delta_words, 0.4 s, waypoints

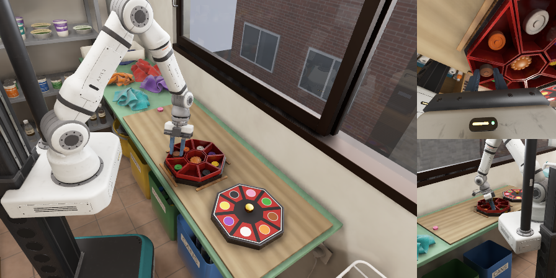R -90 718 842, -8 93 -37, 98 0 -20, 31. Base. Camera 1601, 4 61 79, 100 -6 0

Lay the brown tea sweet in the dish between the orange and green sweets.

R down 19 tipaway 0 close 1 B499500500
